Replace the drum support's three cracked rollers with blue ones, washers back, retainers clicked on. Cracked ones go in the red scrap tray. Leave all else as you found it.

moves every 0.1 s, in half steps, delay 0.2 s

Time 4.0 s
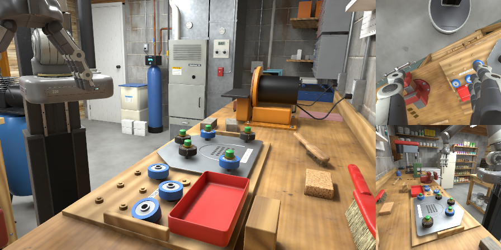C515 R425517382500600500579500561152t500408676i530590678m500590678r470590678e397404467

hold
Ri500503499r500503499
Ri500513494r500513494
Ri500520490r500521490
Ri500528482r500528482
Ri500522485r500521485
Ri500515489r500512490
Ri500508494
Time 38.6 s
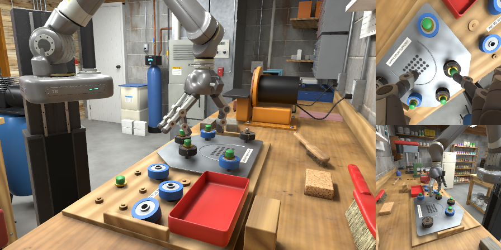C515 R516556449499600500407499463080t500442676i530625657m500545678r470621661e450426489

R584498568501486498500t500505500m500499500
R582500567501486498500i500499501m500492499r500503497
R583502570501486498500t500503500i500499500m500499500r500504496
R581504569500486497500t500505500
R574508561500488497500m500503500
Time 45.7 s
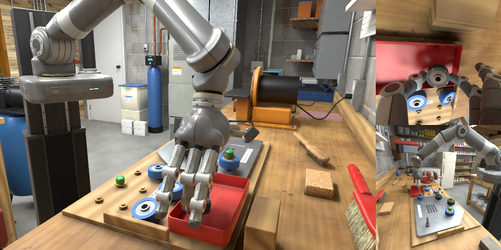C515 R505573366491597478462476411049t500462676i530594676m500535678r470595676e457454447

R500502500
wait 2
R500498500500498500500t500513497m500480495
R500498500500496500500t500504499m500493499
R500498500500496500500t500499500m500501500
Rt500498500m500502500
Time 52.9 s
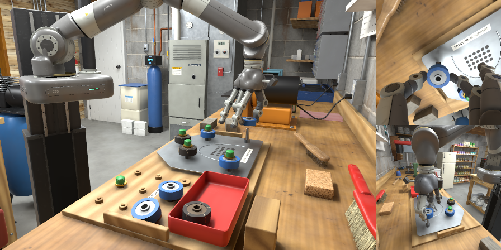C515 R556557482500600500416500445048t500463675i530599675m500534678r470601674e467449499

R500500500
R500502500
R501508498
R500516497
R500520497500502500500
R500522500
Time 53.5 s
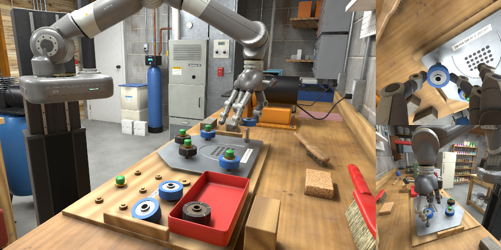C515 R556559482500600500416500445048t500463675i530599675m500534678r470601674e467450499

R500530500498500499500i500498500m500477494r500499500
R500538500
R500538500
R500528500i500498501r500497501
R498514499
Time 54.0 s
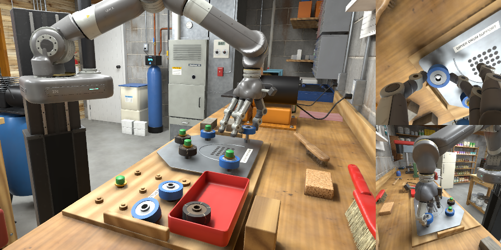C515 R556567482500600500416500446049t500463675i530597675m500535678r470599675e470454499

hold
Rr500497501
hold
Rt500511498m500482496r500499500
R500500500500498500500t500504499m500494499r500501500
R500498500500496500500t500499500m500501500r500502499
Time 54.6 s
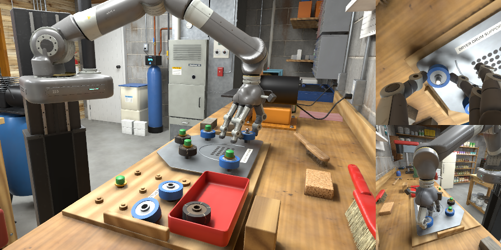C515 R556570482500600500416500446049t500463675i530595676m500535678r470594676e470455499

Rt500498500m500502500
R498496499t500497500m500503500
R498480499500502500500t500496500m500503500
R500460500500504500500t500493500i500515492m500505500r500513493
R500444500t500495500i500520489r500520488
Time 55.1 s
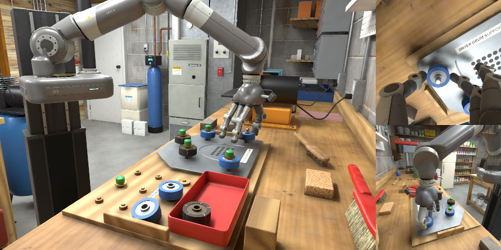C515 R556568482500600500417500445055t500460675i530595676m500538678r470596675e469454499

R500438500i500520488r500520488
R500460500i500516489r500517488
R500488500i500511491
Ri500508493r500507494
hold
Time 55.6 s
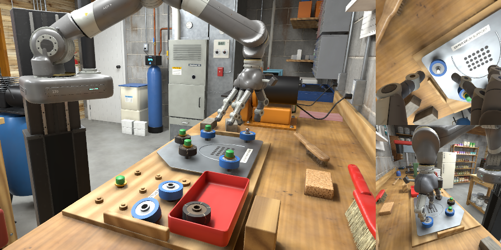C515 R556557482500600500416500446064t500455675i530621661m500542678r470621660e467448500

Rt500500501i500505496m500501500
Rt500493503m500507502
Rt500477505m500523504
Rt500462503i500502498m500538502
Rt500459498m500537499
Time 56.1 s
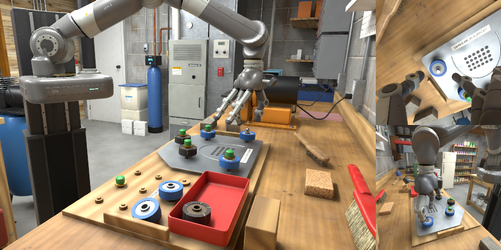C515 R556557482500600500416500446078t500449678i530624657m500550680r470624657e467449500

Rt500472496m500528496
Rt500485496
Rt500493498
Rt500496498
R497498500t500502499m500497499
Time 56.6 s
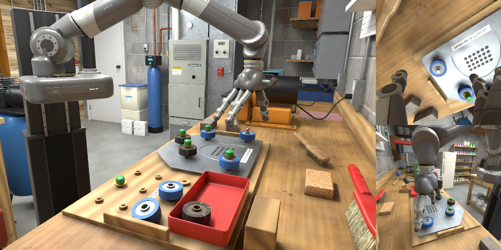C515 R556557482500600500416500446152t500410677i530625657m500590679r470624657e467449500

R485492496500504500500t500511499m500489499
R469484494500508500500t500511500m500489500
R446482489500514500500t500511500m500489500
R424486485500522500500t500508500m500489500
R413490482500524500500t500507500m500489500
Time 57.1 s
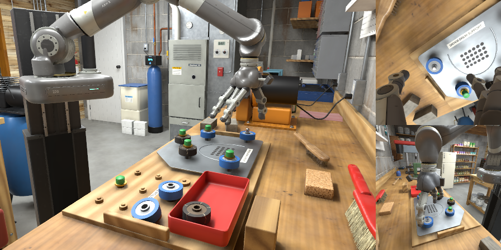C515 R549555480500600500413500451136t500420676i530625657m500578678r470624657e462442500

R410494483500524503500t500506500m500489500
R410500483500524503500t500506499m500489500
R410504483499524502500t500507499m500489500
R410504483499526502500t500507499m500489500
R409506484500526503500t500508500m500488500
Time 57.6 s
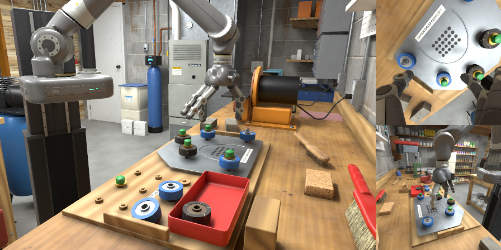C515 R524554475501600500404501473109t500429676i530625656m500561678r470624657e449426502

R410510483500524503500t500508500m500488500
R416512485499522502500t500509500m500488495
R432514487499518502500t500509500m500488489
R452514491499514502500t500510500m500487483
R470514493t500510500m500489486
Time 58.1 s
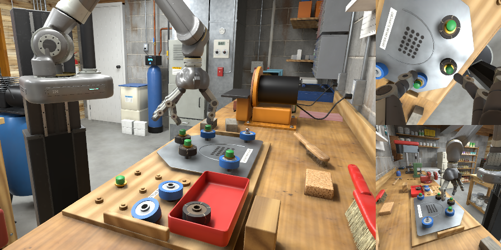C515 R501557471501600500400501495080t500440676i530625656m500543674r470624657e438418502

R482512497502504501500t500509499m500490492
R491508498t500511492m500497497
R496506499t500512487m500496499
Rt500512484m500498500
R500502500t500512487
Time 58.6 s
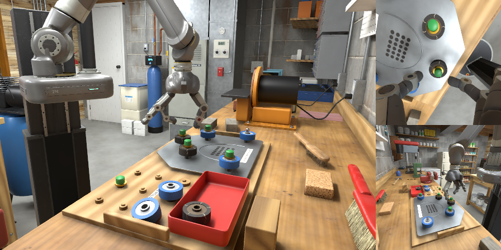C515 R496560470500600500400500500052t500456670i530625656m500530660r470624657e438417501

Rt500509493
Rt500501503i500498502m500496499r500499501
Rt500495504i500499500m500499500r500501500
R500502500t500499500
R500518500t500502497i500501499m500502500e510508493
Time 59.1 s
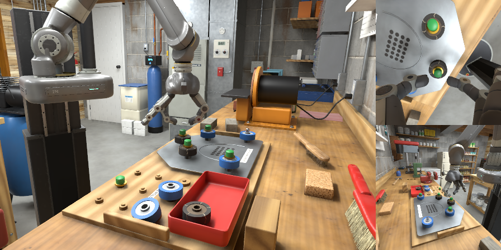C515 R496560470500600500400500500039t500465661i530624658m500527660r470624657e438417501

R500536500e522516491
R500540500m500501500e526518495
R500536500t500503499i500499501m500497499r500501499e522516497
R497522500t500506498i500494505m500492497r500498501e514510498
R498508499t500506500i500499500m500495500r500501499e504504498
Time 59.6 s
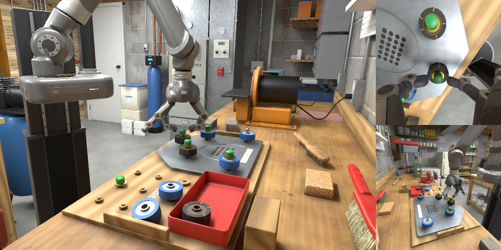C515 R496568470500600500400500500038t500467658i530625656m500528660r470623658e443421500

Rm500496501
Rt500503501m500497502
Rt500503501i500502499m500496501r500504496
Rt500503500m500495500
Rt500504500m500495500
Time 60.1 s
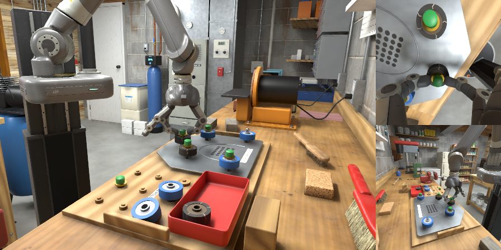C515 R496569470500600500400500500025t500473658i530624657m500521660r470622660e444422499

Rt500505500m500495500
Rm500500499
Rt500502499i500499501m500496498
R500498500t500505496i500495504m500490494r500501499
R500486500t500508495i500493506m500484492r500497503
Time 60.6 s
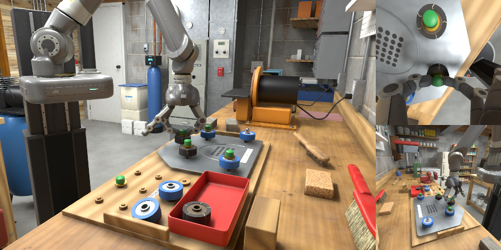C515 R496569470500600500400500500020t500476659i530625657m500519661r470620661e444422499

R500470500i500493506m500483491r500493505
R500466500t500510495i500492506m500482491r500493506
R497468498i500492506r500493505
R489476482i500492506r500492505
R479482462i500492505m500483491r500492505
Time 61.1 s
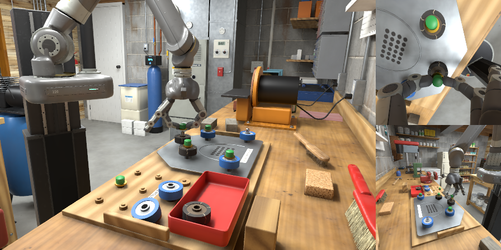C515 R496562470500600500400500500020t500476659i530614665m500518660r470612667e439418500

R464490438i500492505r500493504
R453498419500498500500i500493504r500493504
R449506411i500493504r500494503
R447510410
R446514412499498502500i500495503r500496502
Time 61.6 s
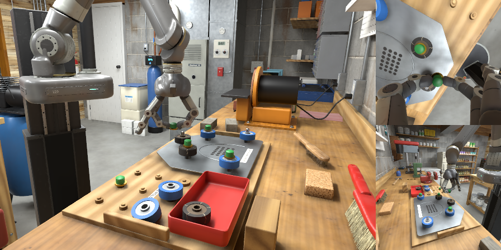C515 R486561452501600501400501499019t500476659i530604672m500518660r470601673e436416491

R448518413i500496502r500496502
R451522413
R451526415500498500500
R457530427
R466530442
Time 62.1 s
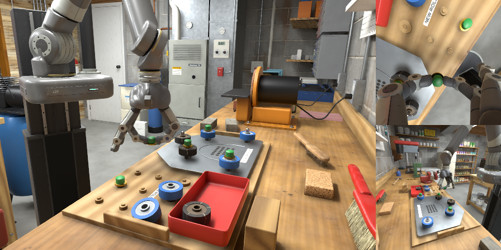C515 R471566428500600501400500497019t500476659i530598676m500518660r470597676e437418476

R478526463i500499500r500499500
R489520482
R496514492
R500508497i500498501r500499500
hold
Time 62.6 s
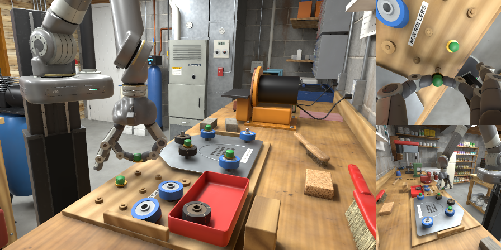C515 R466573418500600501400500497019t500476659i530596676m500518660r470595676e439422467

hold
R499500502
hold
R500502500
R500516500
R500530500
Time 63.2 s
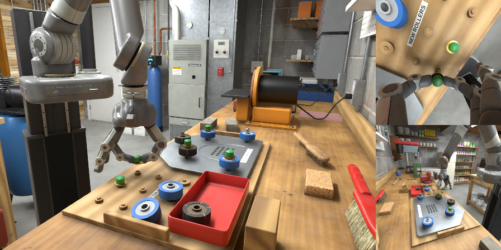C515 R466574418500600500400500497019t500476659i530595677m500518660r470594676e440423467

R498530499
R500522500
hold
R500502500
hold
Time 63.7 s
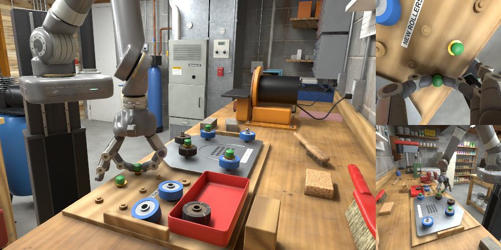C515 R466580418500600500400500497019t500476659i530594677m500518660r470594676e443426464

hold
R500500500500498500500t500505497m500491496
R500498500500496500500t500501500m500499500
R500498500500496500500t500498500m500501500
Rt500497500m500503500
Rt500495500m500505500
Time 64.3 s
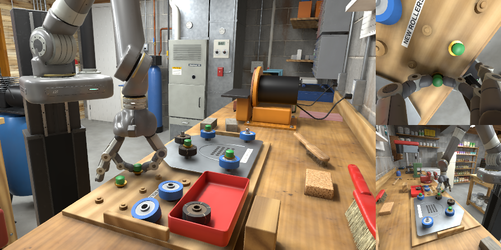C515 R466580418500600500400500495020t500475659i530594677m500518661r470594676e442426463

R500498500t500492500i500509496m500510500r500509496
R500484500500502500500t500495499i500517491r500519490
R500468500500504500500i500518489r500520489
R498464499t500500499i500515490m500502499r500518488
R498468496i500513491r500513490
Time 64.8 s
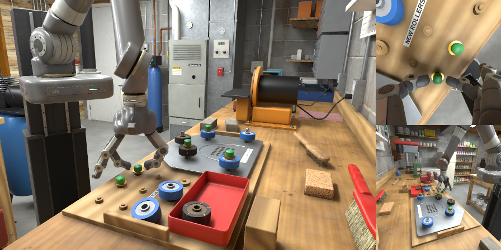C515 R466576418500600500400500496036t500469658i530608670m500528661r470610669e441424466

R490472477i500512491r500510492
R483472457
R473482437i500505496r500503497
R467496428i500502498e487508455
R476506442r500501499
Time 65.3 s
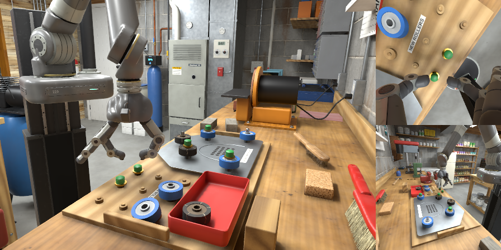C515 R462568409500600500400500496036t500469658i530624658m500528660r470624657e437421464

R486508465i500501499r500504496
R495508486i500503497
R498508496r500504496
Rr500504496
hold
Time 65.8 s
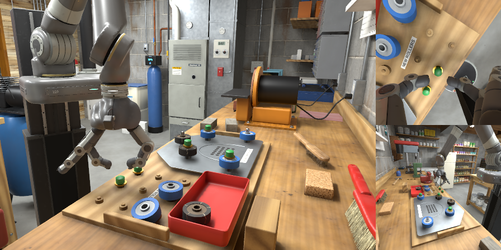C515 R458571400500600501400500496036t500469658i530623659m500528660r470622659e436424457

hold
R499520502
R499538502
R498542499
R501536498t500504500i500502498m500496500r500503497
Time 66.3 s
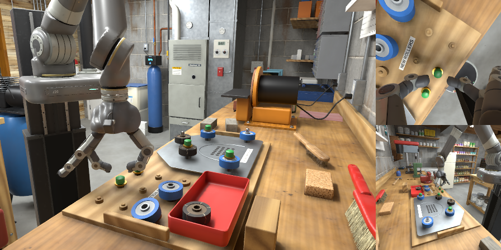C515 R458575401500600501400500496036t500469658i530622659m500528660r470622659e438426455

R500522500t500505500m500495500
hold
R499500502t500504500m500495500r500503497
R499500502m500495500
Rt500502500m500495500
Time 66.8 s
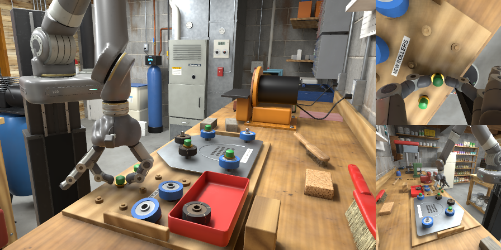C515 R458580400500600500400500496027t500474658i530621660m500523660r470621660e440429452

Rt500503500m500495500
Rt500504500m500495500
Rt500504500m500495500
Rt500502498i500502498m500495497r500503497
Rt500506496i500499501m500489494r500499500
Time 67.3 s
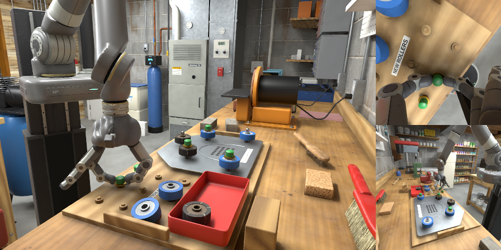C515 R458580400500600500400500496020t500476659i530621660m500519661r470621661e439429452

R500500500t500509494i500495504m500484490r500495504
R500492500t500509495i500492506m500485491r500494505
R500482500t500511495i500491507m500483491r500495504
R500474500i500492506r500496503
R503470502i500492505
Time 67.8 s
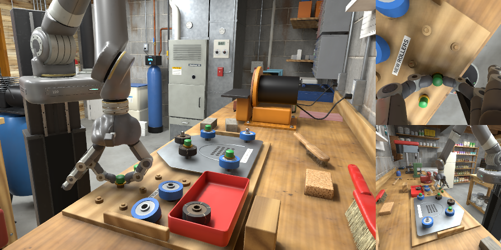C515 R458578400500600500400500496020t500475658i530614666m500518660r470612667e439428453

R518466516500498500500i500496502r500497502
R537462530500496500500
R558464549500494500500i500495502r500498501
R574468561500492500500i500493504
R581474569500492500500i500492505r500498501
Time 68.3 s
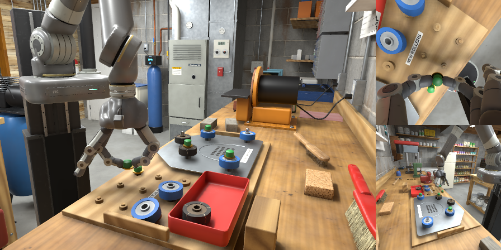C515 R466569407500600500400500493020t500475659i530607670m500518660r470608670e438423463

R582478567500492500500i500492504m500484492r500496502
R581480569500490500500i500496502
R581480569500490500500r500496502
R583482570500492500500i500498501r500496502
R584484568500492500500r500495502
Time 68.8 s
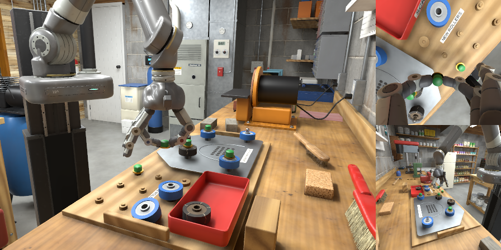C515 R489562426500600500401500485020t500476659i530597676m500518660r470603673e442422477

R584486568501490498500
R581488569501490498500i500499500r500496502
R581488569500490500500r500496502
R583490570500492500500
R583492570501492498500
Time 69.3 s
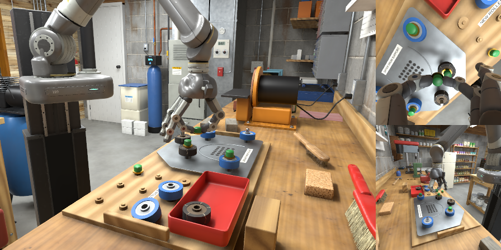C515 R512558446500600499403500476020t500476659i530595676m500518660r470597675e449426488

R584494568501490498500
R584494568500490500500e531532518
R583498570500490500500e533536520
R583502570501492498500
R581506569501492498500
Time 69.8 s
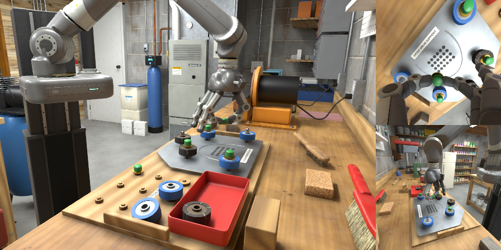C515 R536556465499600500405499468020t500476659i530595676m500518660r470595676e458435495

R574510561501492498500
R561516551501492498500
R542520534
R522518517500498497500
R508514506
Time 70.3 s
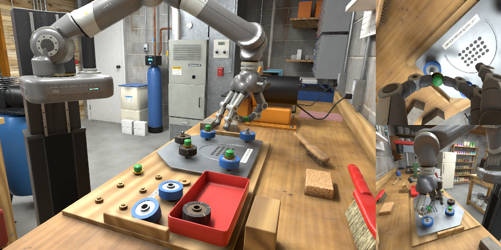C515 R554560481499600500408499462020t500476659i530595676m500518660r470595676e467449500

R503508502
hold
hold
R498500499
hold
R500502500
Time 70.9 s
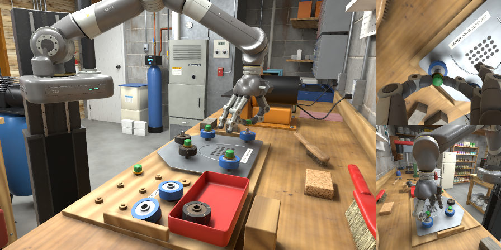C515 R555562482500600500408500461020t500476659i530595676m500518660r470595676e468451501

R498510499
R497520500
R498522499
R500518500
R500514500
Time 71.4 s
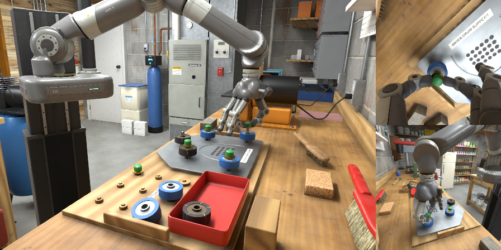C515 R555566482500600500408500461020t500476659i530595676m500518660r470595676e469453501

R500514500
R500510500
hold
hold
R498498499500498500500t500508496m500487494
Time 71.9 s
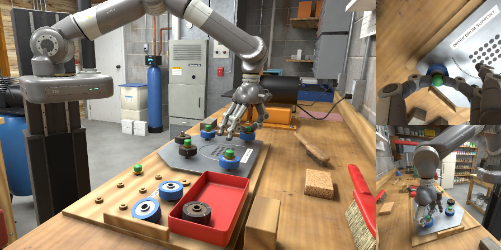C515 R555569482500600500408500461020t500476659i530595676m500518661r470595676e470454501

R500498500500496500500t500503499m500495498
R500498500500496500500t500499500m500501500
Rt500498500m500502500
Rt500496500m500504500
Rt500495500m500505500
R498488499t500497500i500514492m500505500r500514492
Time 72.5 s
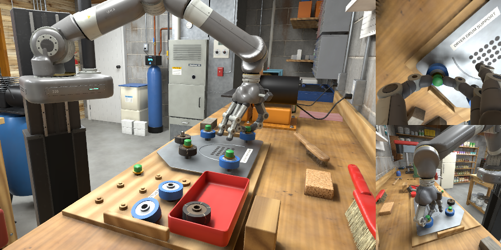C515 R555569482500600500409500459021t500475659i530595676m500519661r470595676e470454501

R498474499t500507499i500530481m500494499r500530481
R500470500500502500500m500494499
R500476500500504500500
R500488500t500505500m500495500
R498496499m500495500
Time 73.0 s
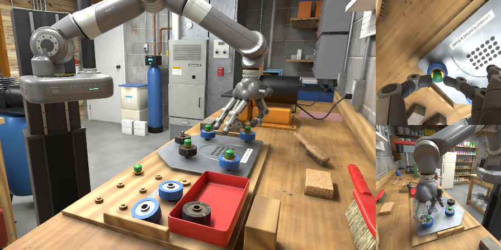C515 R555564482500600500408500460018t500477658i530622660m500518660r470622660e468451501

Rt500502500m500495500
R500502500t500503500m500495500
R500504500t500504500m500495500
R500506500t500505500m500495500
R500510500t500505500m500495500
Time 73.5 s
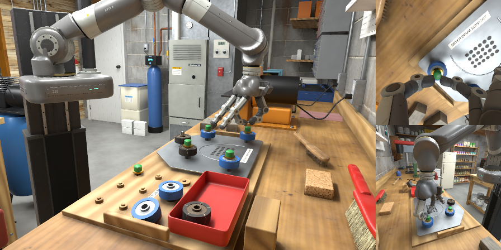C515 R555563482500600500408500461007t500481658i530624657m500512660r470623658e468451501

R500514500t500505499m500497500
R500518500t500505499
R498524499t500504500
R497532500t500503501
R497538500t500503501
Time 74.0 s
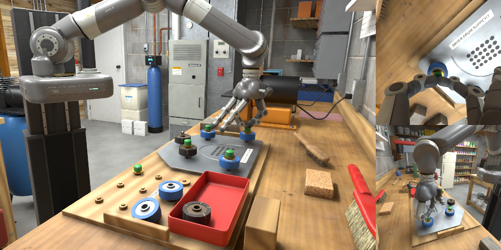C515 R556565482501600500408500461000t500488657i530624657m500507659r470623658e469453501

hold
hold
R494518501
R493502500t500493502m500508503
R496492499t500481503m500519502
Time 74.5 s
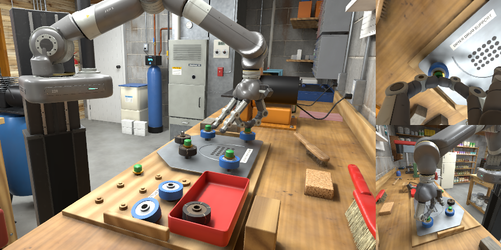C515 R556566482501600500408501461000t500489656i530624657m500508658r470623658e469453501

R496480499t500479502m500525501
R500466500t500482501m500517500
R497460498500502500500t500492500m500507500
R480466487500504500500t500498500m500499500
R460474473500508500500t500501499m500498500
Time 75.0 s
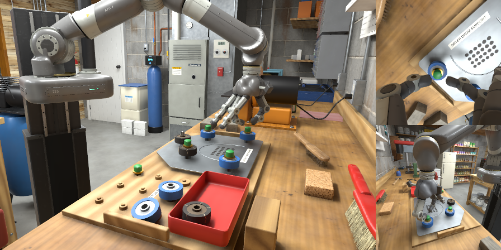C515 R555560482500600500408500461037t500469659i530624657m500530660r470623658e467449501

R437480455502514501500
R419486441502516501500
R411494435500518500500
R409498434499518502500
R411500435499518502500
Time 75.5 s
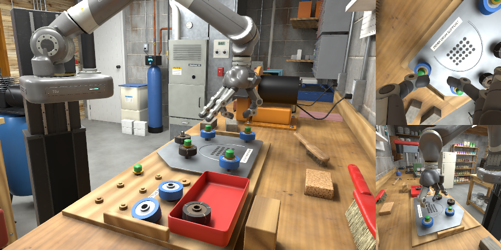C515 R540555470501600500404501472036t500469658i530624657m500528660r470623658e457434498

R413502437499520502500
R413506437500520503500
R413508437500518503500
R421512443500516500500
R432514451500514500500
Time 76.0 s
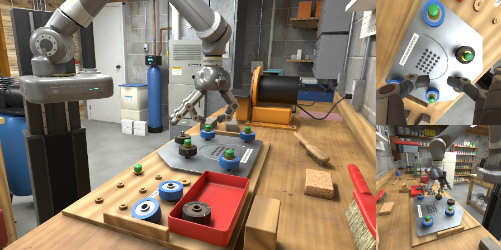C515 R515555452500600500400500490036t500470658i530624657m500528660r470623658e447424492

R452514467499510502500
R473514480499506502500
R487512490
R494508495
R498504499
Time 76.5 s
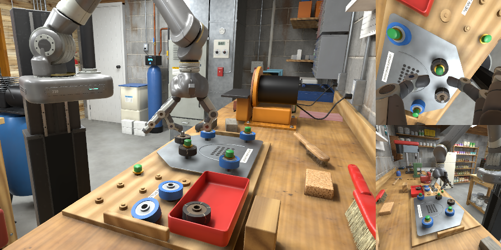C515 R501559442501600500400501500036t500470658i530624657m500528660r470623658e445422488

hold
hold
hold
R500518500
R500538500
